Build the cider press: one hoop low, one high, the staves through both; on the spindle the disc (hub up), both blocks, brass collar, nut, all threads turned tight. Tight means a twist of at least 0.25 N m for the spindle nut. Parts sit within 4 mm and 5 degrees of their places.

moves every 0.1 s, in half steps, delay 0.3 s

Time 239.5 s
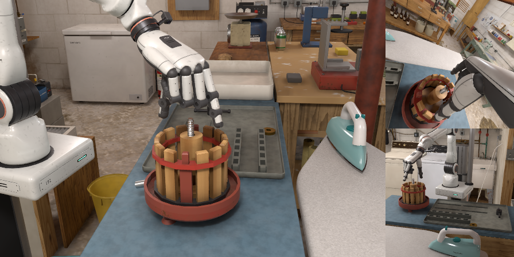C522 R497576455507600496577492437098t521485676i522647677m509562611r486557594l470555585e372496519

hold
hold
R512506521499490502500t500501500i500494502
R528514544500480504500t500506502i500489502
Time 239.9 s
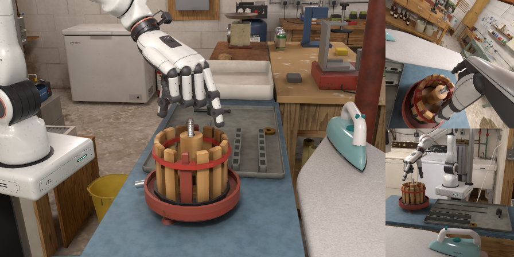C522 R497576455507600496577492437100t521484675i522649676m509562606r486557594l470555585e372496519

R541522565499472506500t500511501i500490501
R548526577498466508500t500515501i500490500
R552528583500464509500t500511500i500489500
R552528583501464507500t500510500i500488500
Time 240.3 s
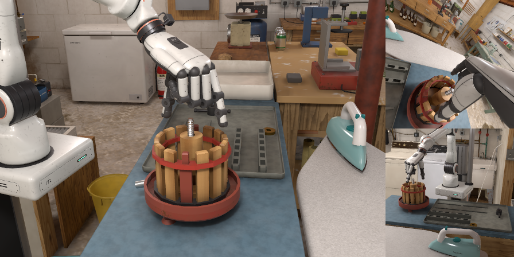C522 R502579463504600497585495448087t522491677i522637678m509562606r486557594l470555585e375496518

R552528583501464507500t500511500i500489500
R552530583501464507500t500511500i500489500
R554530584501464507500t500510500i500489498
R552530583501464507500t500510500i500496500
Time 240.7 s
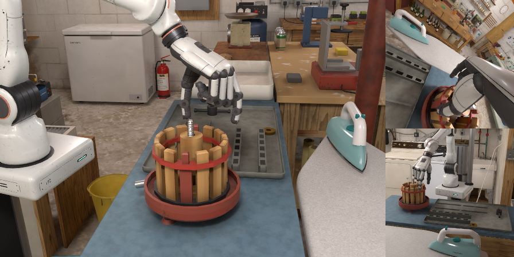C522 R512585479498600495595500469068t522504677i522625678m509562606r486557594l470555585e382497517

R550528582501464507500t500504499i500498500
R551528585503464508500t500504500i500493500m500500498r499501499l501500499
R553528586503464508500t499500500i500498498m500500499r499500500l501500500
R552528583502464505500t500502500i499500500
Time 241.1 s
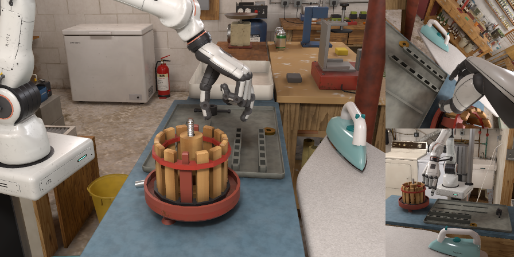C522 R524592499492599493600508499048t522518677i522614678m509562606r486557594l470555585e397500516

R550528582502464505500t500507500i500496499m500500499r500500499l500500499
R550528582501464507500t501501499i500501499m500500501r500501500l500501500
R552530583501464507500t498500499i500502499l500500501
R550528582503464508500r500500501l500500501
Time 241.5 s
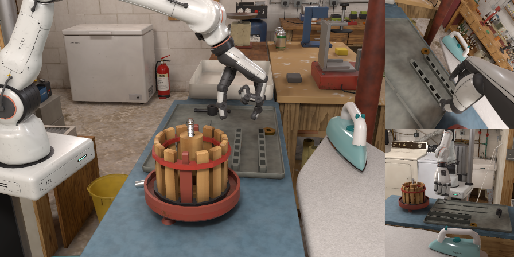C522 R535599518487599490595515526043t521521677i521610677m509562604r486557593l470555584e412507518

R550528582503464508500t499499499
R552528583501464507500
R546528576502468505500t501499500
R542524567502470505500t501500500
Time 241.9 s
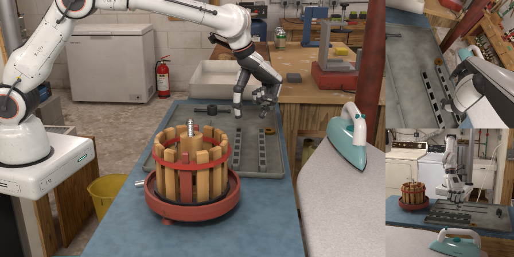C522 R546605536483597485583522551044t520521675i521612676m509562606r486557594l469555585e430519522

R531526552503476503500
R521534536501486503500
R509534519502492501500
R502528505
